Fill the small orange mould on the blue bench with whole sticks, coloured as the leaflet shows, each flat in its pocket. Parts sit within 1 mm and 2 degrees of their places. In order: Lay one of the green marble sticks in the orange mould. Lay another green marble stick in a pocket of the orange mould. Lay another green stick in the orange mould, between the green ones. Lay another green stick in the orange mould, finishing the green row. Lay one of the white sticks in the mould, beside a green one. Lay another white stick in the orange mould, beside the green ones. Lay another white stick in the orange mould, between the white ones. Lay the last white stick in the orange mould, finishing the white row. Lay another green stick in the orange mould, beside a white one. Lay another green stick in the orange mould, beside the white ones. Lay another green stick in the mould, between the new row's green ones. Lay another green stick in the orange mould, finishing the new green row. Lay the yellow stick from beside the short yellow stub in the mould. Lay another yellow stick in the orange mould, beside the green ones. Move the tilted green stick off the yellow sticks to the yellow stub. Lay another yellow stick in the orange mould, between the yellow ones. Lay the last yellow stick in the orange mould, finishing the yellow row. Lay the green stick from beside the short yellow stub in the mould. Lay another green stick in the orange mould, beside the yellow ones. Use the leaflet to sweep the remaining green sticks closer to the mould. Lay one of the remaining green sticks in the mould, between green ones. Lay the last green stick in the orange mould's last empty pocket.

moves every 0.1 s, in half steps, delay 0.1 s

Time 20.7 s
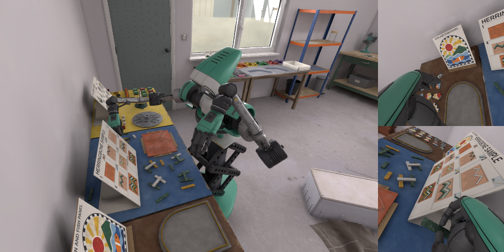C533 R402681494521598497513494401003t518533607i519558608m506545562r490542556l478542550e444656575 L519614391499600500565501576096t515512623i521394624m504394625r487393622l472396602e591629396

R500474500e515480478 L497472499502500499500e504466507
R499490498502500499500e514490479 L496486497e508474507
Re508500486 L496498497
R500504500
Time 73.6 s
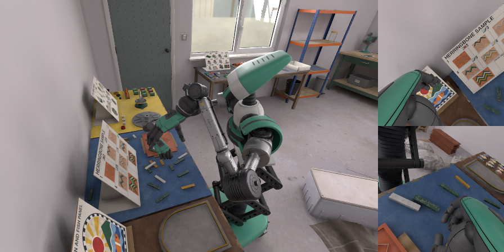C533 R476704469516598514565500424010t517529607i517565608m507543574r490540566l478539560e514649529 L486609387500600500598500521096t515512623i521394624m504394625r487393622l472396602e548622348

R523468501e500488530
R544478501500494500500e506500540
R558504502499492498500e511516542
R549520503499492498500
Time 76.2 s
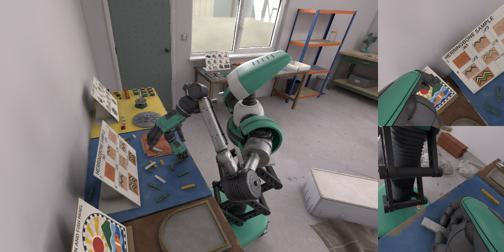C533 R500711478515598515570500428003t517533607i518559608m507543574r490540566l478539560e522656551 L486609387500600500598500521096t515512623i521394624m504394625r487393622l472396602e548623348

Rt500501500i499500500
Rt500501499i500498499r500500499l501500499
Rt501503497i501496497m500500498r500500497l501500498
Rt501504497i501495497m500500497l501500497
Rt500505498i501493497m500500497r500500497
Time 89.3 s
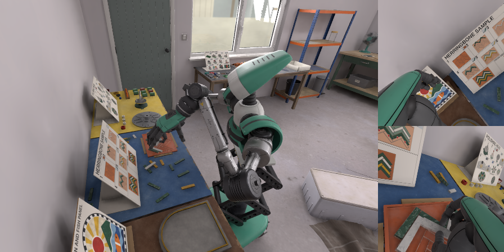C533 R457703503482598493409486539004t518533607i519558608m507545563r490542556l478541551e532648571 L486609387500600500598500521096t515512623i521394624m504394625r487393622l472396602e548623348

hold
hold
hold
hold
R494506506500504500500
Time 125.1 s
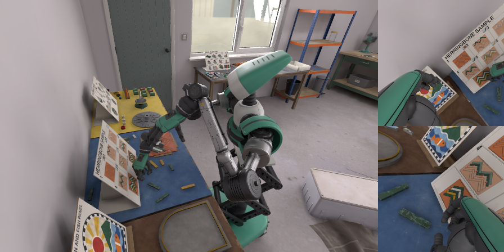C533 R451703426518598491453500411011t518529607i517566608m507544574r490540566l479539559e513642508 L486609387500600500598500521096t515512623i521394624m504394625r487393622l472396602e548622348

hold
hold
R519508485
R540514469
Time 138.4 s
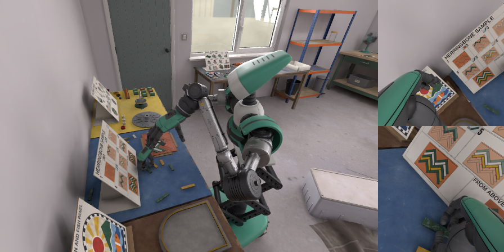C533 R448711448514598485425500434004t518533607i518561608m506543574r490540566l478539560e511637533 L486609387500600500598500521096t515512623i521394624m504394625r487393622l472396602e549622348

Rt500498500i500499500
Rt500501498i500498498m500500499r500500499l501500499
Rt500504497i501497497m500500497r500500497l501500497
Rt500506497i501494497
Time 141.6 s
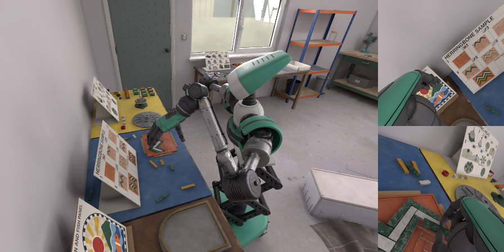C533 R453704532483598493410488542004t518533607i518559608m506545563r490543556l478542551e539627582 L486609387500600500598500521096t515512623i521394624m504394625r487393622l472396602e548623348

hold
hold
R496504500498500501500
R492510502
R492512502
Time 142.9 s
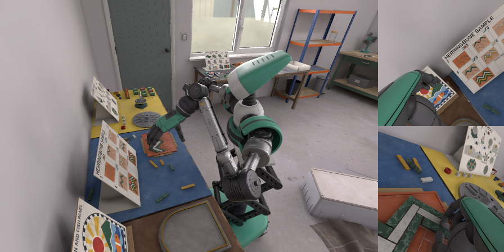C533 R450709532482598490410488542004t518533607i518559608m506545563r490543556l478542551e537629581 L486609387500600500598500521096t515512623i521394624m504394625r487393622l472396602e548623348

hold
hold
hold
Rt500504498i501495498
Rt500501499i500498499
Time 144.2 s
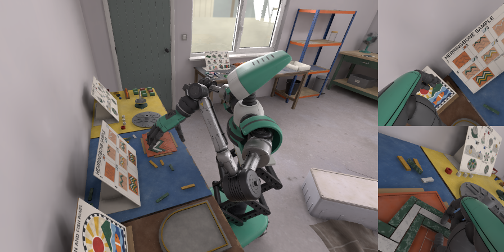C533 R451709532482598490410488542010t518529606i518564608m506545564r490542556l478541551e537630581 L486609387500600500598500521096t515512623i521394624m504394625r487393622l472396602e548623348

Rm500500506r500499504l500499502
Rm500500504r500500504l501498503
Rr500500502l501499503
Rm500500502r500500502
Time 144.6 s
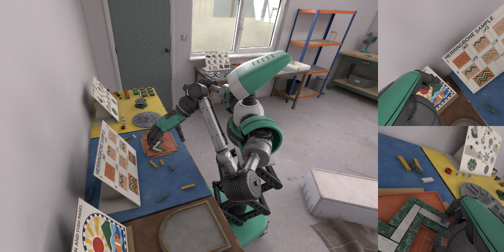C533 R451709532482598490410488542011t518528606i517565608m506543572r490541563l478539556e537630581 L486609387500600500598500521096t515512623i521394624m504394625r487393622l472396602e548623348

Rr500500502
R502496499
R501476493497496499500r500499501l500500501
R499456478497486499500e505476504
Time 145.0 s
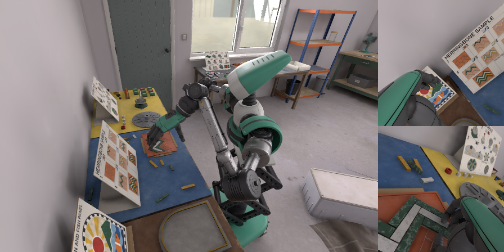C533 R451709531482598490410488542011t518528606i517565608m506543574r490541565l479539559e537629581 L486609387500600500598500521096t515512623i521394624m504394625r487393622l472396602e548623348

R493454442499466498500
R492468406498446496500
R490486387498436492500
R488494383498434492500e454480457
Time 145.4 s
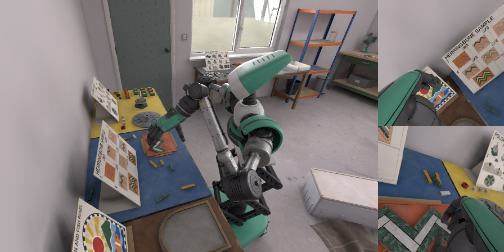C533 R450701517488598484402491516011t518528606i517565608m506543574r490540566l479539560e536626580 L486609387500600500598500521096t515512623i521394624m504394625r487393622l472396602e549622348

R487498381499432494500e448476446
R490500382499432494500e443478433
R489500385499434494500
R489498388499438494500
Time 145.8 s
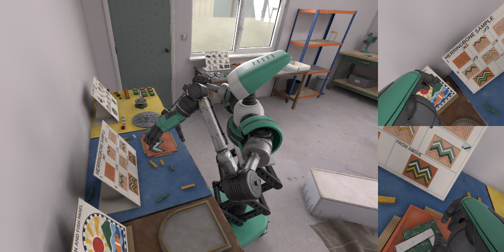C533 R448701493503598481405496469011t518528606i517565608m506543574r490540566l479539560e525622569 L486609387500600500598500521096t515512623i521394624m504394625r487393622l472396602e548622348

R489502401500446496500
R493506417500454496500
R496510443501468497500
R499514464499480498500
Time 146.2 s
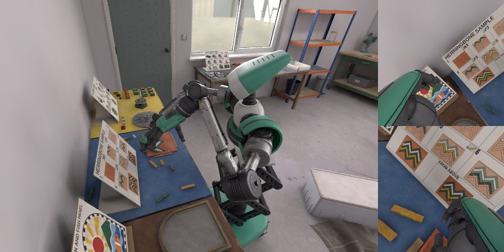C533 R447702474513598484422500437011t518528606i517565608m506543574r490540566l479539560e517626554 L486609387500600500598500521096t515512623i521394624m504394625r487393622l472396602e549622348

R499510485500490500500
hold
R500498500
hold
R503500496
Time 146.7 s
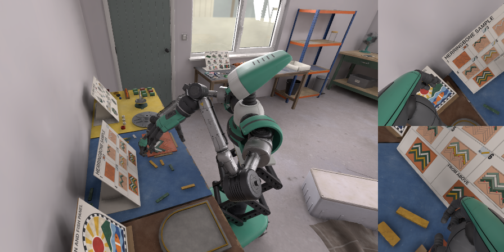C533 R446704471514598485427500432011t518528606i517565608m506543574r490540566l479539560e515630550 L486609387500600500598500521096t515512623i521394624m504394625r487393622l472396602e549622348

R515506478
R530514454e493488483
R537520443e492486477
R535522447e490490474
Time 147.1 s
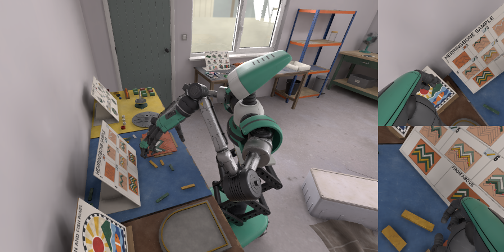C533 R450706465514598485427500432011t518528606i517565608m506543574r490540566l479539560e514629547 L486609387500600500598500521096t515512623i521394624m504394625r487393622l472396602e548623348

R525520463
R514520481498500501500
R503514494
R502512499
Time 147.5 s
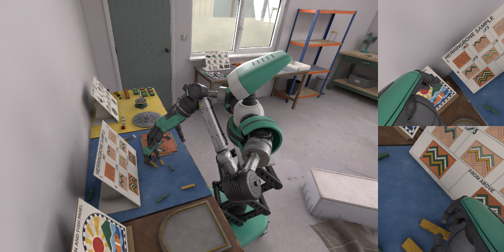C533 R455710458514598485427500432011t518528606i517565608m506543574r490540566l479539560e513629544 L486609387500600500598500521096t515512623i521394624m504394625r487393622l472396602e548623348

hold
hold
hold
Rt500505500i501494500
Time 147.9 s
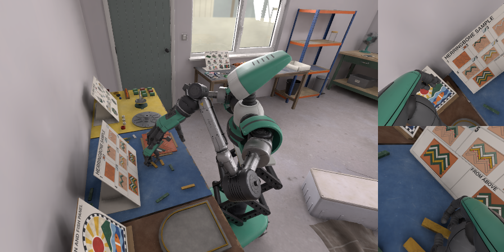C533 R455711458514598484427499432011t518528606i517565608m506543574r490540566l479539560e513630544 L486609387500600500598500521096t515512623i521394624m504394625r487393622l472396602e548623349

hold
Ri501494500
R500500500t500502500i501494500
Ri501494500
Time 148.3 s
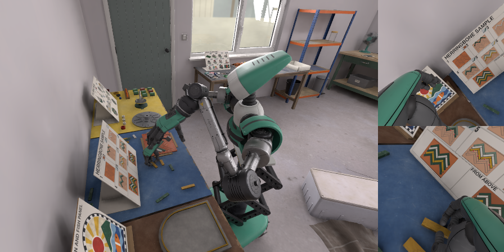C533 R455711458514598484427499432003t518533606i518559608m506543574r490540566l479539560e513630544 L486609387500600500598500521096t515512623i521394624m504394625r487393622l472396602e548623348

Rt500498499i500498498
Rt500502498i500497497m500500498r500500498l500501499
Rt500505497i500496496m500500497r500500497l501500497
Rm500500497
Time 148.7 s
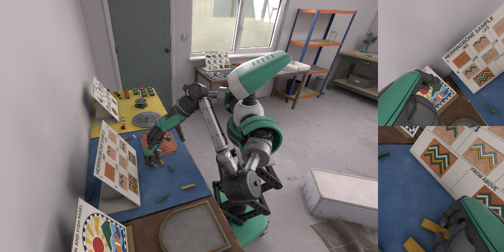C533 R455711458514598484427500432003t518532606i518558608m506544572r490540564l479539558e513630544 L486609387500600500598500521096t515512623i521394624m504394625r487393622l472396602e548623348

Rt500505498i501493497m500500497r500500497l501500497
Rm500500497r500500497
Rm500500497l500500497
Rm500500497r500500497l500500498
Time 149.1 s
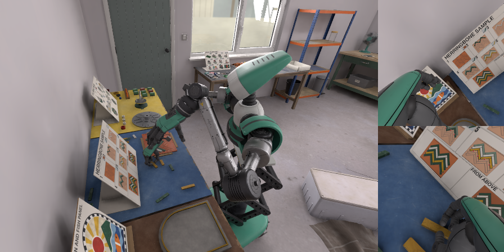C533 R455711458514598484427499432003t518533607i518558609m506544569r491540561l479539556e513630544 L486609387500600500598500521096t515512623i521394624m504394625r487393622l472396602e548623348

hold
Rm500500497r500501497l500501498
R500498500
R500490500m500500497r499501498
R501478502
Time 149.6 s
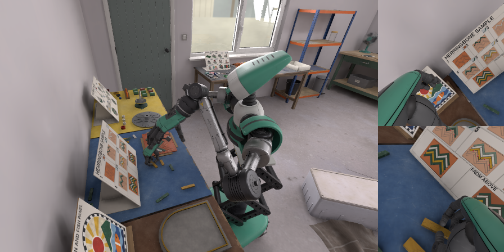C533 R455711458514598484427500432003t518533607i518558609m507544565r491541558l479540553e513630544 L486609387500600500598500521096t515512623i521394624m504394625r487393622l472396602e548623348

R501462506500498500500m500501498r499501499l500501499
R510456526497492499500
R521460559491482500500
R531472590487474501500r500502499l500501499e545520594
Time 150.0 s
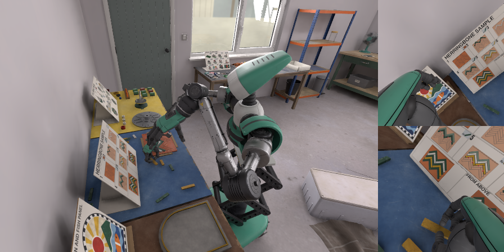C533 R456703462514598484429499429003t518533607i518558609m506545563r490541557l478541551e515628552 L486609387500600501598500521096t515512623i521394624m504394625r487393622l472396602e548623348

R536482603486470499500
R536490603485468497500
R536498603486468496500
R532504596486470496500
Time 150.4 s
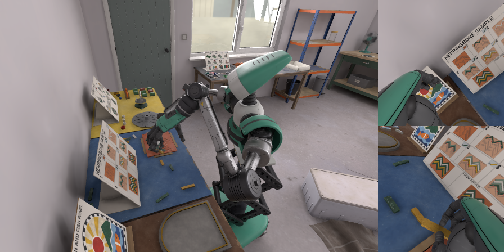C533 R462700479518596478443492418003t518533607i518558609m506545563r490543556l478542551e524633566 L486609388500600500598500521096t515512623i521394624m504394625r487393622l472396602e549622348

R527514579489476497500
R519522556492482498500
R511526528496490497500e506512503
R503524510e498506496
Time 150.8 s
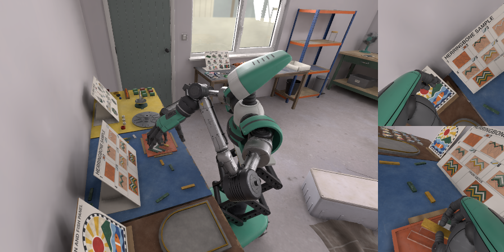C533 R468703496523594474458486410003t518533607i518558609m506545563r490543556l478542551e532640574 L486609387500600500598500521096t515512623i521394624m504394625r487393622l472396602e549622348

hold
hold
hold
hold
hold
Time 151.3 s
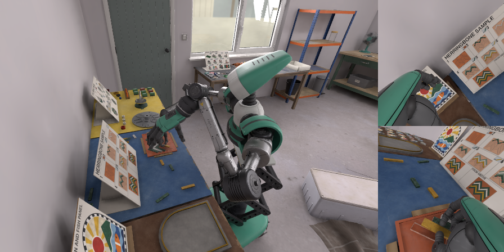C533 R468705497524594474459486410003t518533607i518558609m506545563r490543556l478542551e532640574 L486609387500600500598500521096t515512623i521394624m504394625r487393622l472396602e548622348

R499504489502498499500
R497508481504498500500
R498510483504498500500
R497510490
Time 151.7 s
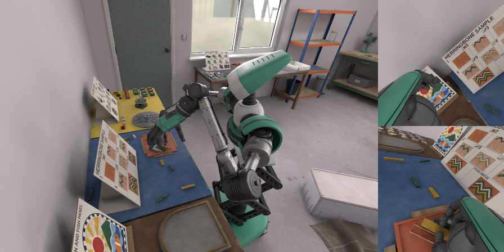C533 R468707494525594477460488409003t518533607i518558609m506545563r490543556l478542551e530641572 L486609387500600500598500521096t515512623i521394624m504394625r487393622l472396602e548622348

R497510495
R498508496
R497506499
R499504503502500504500
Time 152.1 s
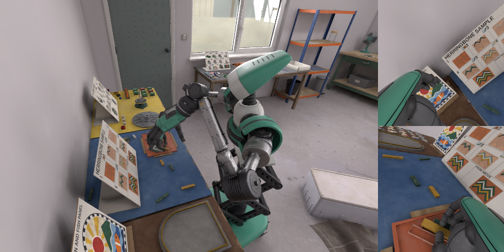C533 R467709493525594477460488409003t518533607i518558609m506545563r490543556l478542551e529642571 L486609387500600500598500521096t515512623i521394624m504394625r487393622l472396602e548622348

R497502504
R498502505502502504500
R497502504
R499502503501500502500
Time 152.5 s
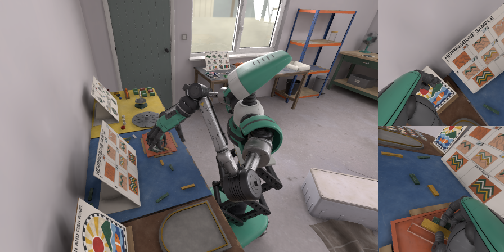C533 R467709494523595478459488409003t518533607i518558609m506545563r490543556l478542551e530642571 L486609387500600500598500521096t515512623i521394624m504394625r487393622l472396602e548622348

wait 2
Rt500502498i501497498
Rt499500500i500499500
Rt500499500i500501500
Rt500498500i500502500
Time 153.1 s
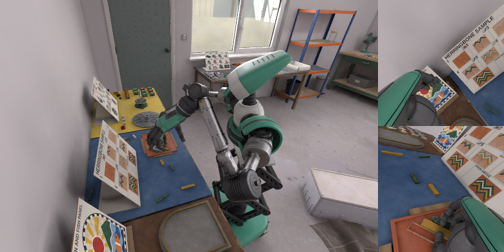C533 R467709494522595478460488409003t518533607i518558609m506545563r490543556l478542551e530642571 L486609387500600500598500521096t515512623i521394624m504394625r487393622l472396602e548622348

Rt500497500i499503500
Rt500496500i499504500
Ri499507500m500499504r500498504l500499503
Ri499507499m500498507r500499504
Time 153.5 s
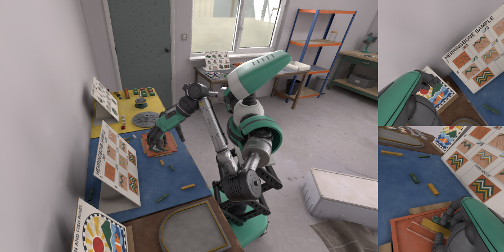C533 R467709494522595478460488409008t518529607i518561608m506545563r490543556l478542551e530642571 L486609387500600500598500521096t515512623i521394624m504394625r487393622l472396602e548622348

Rt500500499i500504499m500498507r500498507l501498506
Ri500500499m500500506l500499504
Rt500501500i500498500m500501505r500500503l500500503
Rr500500502l500500502
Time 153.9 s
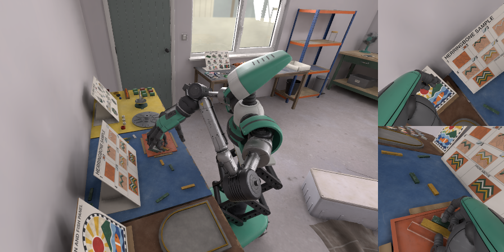C533 R467709494522595478460488409011t518528606i517567607m506543571r490541563l478540556e530642571 L486609387500600500598500521096t515512623i521394624m504394625r487393622l472396602e548622348

Rr500500502
hold
Rr500500502l501500501
R501488497
R504466491500498500500
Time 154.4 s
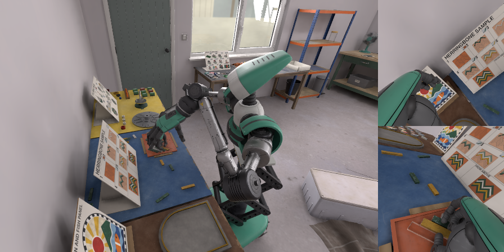C533 R467709494522595478460488409010t518529607i517565608m507543574r490541566l478540559e530642571 L486609387500600500598500521096t515512623i521394624m504394625r487393622l472396602e548622348

R511454466501492502500l500499501
R522460428504480503500e472478474
R533476398505472502500e457484451
R537488384505470502500e451492436
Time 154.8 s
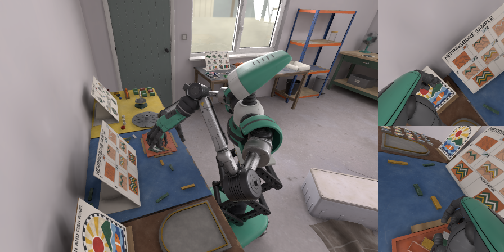C533 R471701482523596483471490405010t518529607i517565608m507543574r490541566l478539560e525638567 L486609387500600500598500521096t515512623i521394624m504394625r487393622l472396602e548622348

R537496384505470502500e453498427
R538500386505470502500e456500419
R538500386506470503500e459502413
R538500386505470504500e464502406
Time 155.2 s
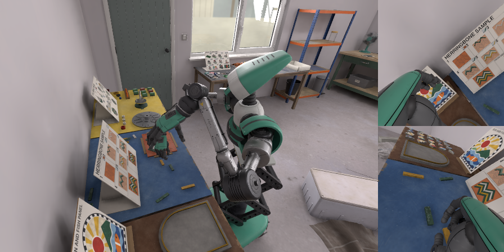C533 R479701458525596492493494400010t518529607i517565608m507543574r490541566l478539560e516637550 L486609387500600500598500521096t515512623i521394624m504394625r487393622l472396602e548622348

R537500384505470504500e469502398
R537498384505470504500e477502392
R538500386505470504500e487506384
R538500386503470505500e497504378
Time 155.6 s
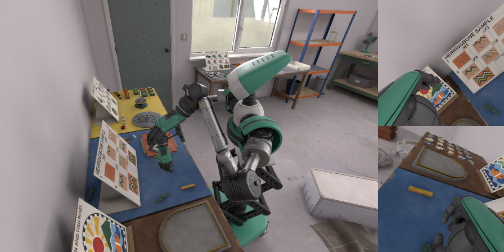C533 R485701438524597500512497401010t518529607i517565608m507543574r490541566l478539560e511638534 L486609387500600500598500521096t515512623i521394624m504394625r487393622l472396602e548623348

R536502396503472505500e506510383
R532506412502476504500e515520398
R522508436502482504500e518516421
R513510461499490503500
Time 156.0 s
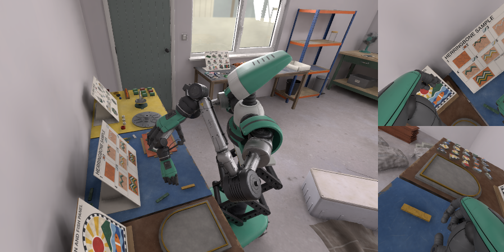C533 R492702416521598507532500405010t518529607i517565608m507543574r490541566l478539560e513641506 L486609387500600500598500521096t515512623i521394624m504394625r487393622l472396602e548623348

R507510480499496503500
hold
hold
hold
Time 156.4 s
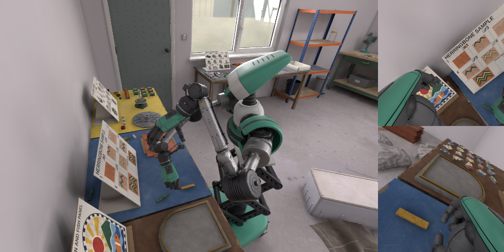C533 R493703414520598507534500406010t518529607i517565608m507543574r490541566l478539560e514642502 L486609387500600500598500521096t515512623i521394624m504394625r487393622l472396602e548623348

hold
R526508506
R554516511500498500500e495522544
R568520515e496528548
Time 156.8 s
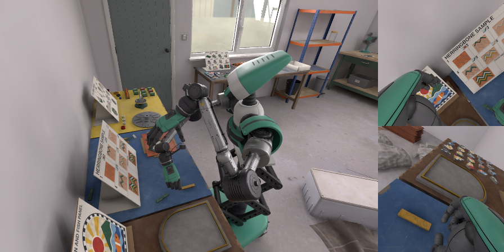C533 R497705415519598507534500406010t518529607i517565608m507543574r490541566l478539560e514642504 L486609387500600501598500521096t515512623i521394624m504394625r487393622l472396602e548623348

R560520513e501528538
R541520507e504526523
R523520504e506524511
R508516502e505516502
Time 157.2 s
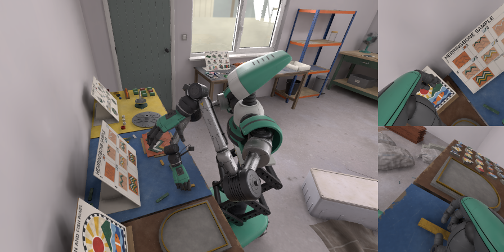C533 R507709417519598507534500406010t518529607i517565608m507543574r490541566l478539560e514648512 L486609387500600500598500521096t515512623i521394624m504394625r487393622l472396602e548623348

R503512501
hold
hold
hold
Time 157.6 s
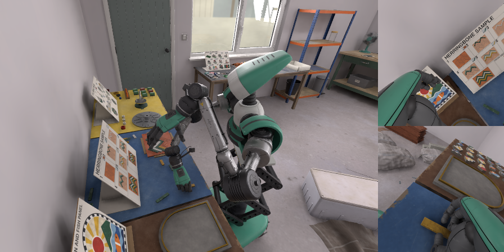C533 R508711417520598507535500406010t518529607i517565608m507543574r490541566l478539560e515650512 L486609387500600500598500521096t515512623i521394624m504394625r487393622l472396602e548622348

R498498501t500503500i500497500
R498496501t500505500i501495500
hold
Ri501495500
Ri500495500
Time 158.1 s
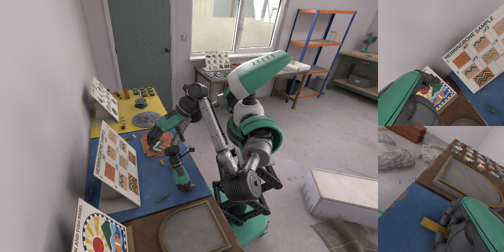C533 R508711417519598507535500406004t518533607i518561608m507543574r490541566l478539560e515650512 L486609387500600500598500521096t515512623i521394624m504394625r487393622l472396602e548622348

Rt500501500i500495500
Rt500499499i500499499r500500499
Rt501503497i501497497m500500498r500500497l501501498
Rt501504497i501497497m500500497
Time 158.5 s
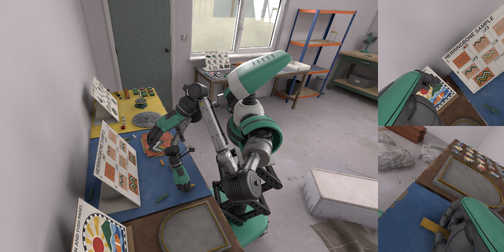C533 R508711417519598507535500406003t518532607i518558608m507543574r490541566l478539560e515650512 L486609387500600500598500521096t515512623i521394624m504394625r487393622l472396602e549622348

Rm500500497r500500497l501501497
Rt500505498i501494498m500500497r500500497
Rm500500497l500500498
Rm500500497r500500497l500500498
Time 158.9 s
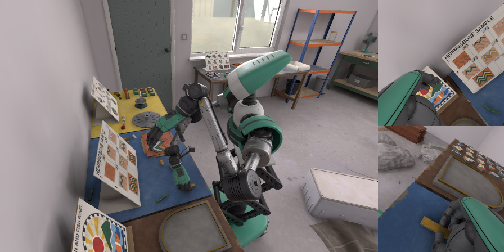C533 R508711417520598507535500406003t518533606i519559608m507544570r490541562l479540556e515650512 L486609387500600500598500521096t515512623i521394624m504394625r487393622l472396602e548622348

hold
Rt500506497m500500497r500500497l500501498
hold
R502492499m500500497r500501497l500501498
R501484502
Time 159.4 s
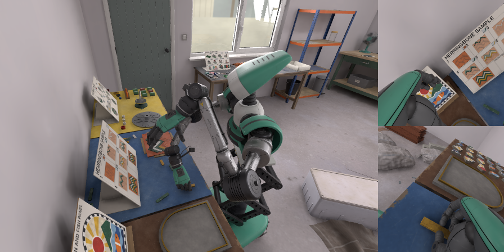C533 R508711417520598507534500406003t518533607i519558608m507544566r490541558l478541553e515650512 L486609387500600500598500521096t515512623i521394624m504394625r487393622l472396602e548622348

R496468509500502500500m500501498l500501498
R489456522500504500500
R473456556499512498500m500501499r499501499
R457468592497520495500e493486600
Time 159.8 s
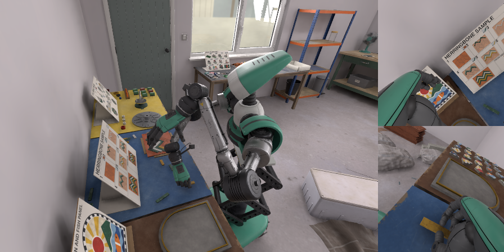C533 R507705419520598507533500406003t518533607i519558608m507544564r490542557l478542552e513647515 L486609387500600501598500521096t515512623i521394624m504394625r487393622l472396602e548622348

R446482614496524493500e503492614
R445490617497524495500e514500609
R445496617497522495500e522500602
R448500617497522495500e527498595
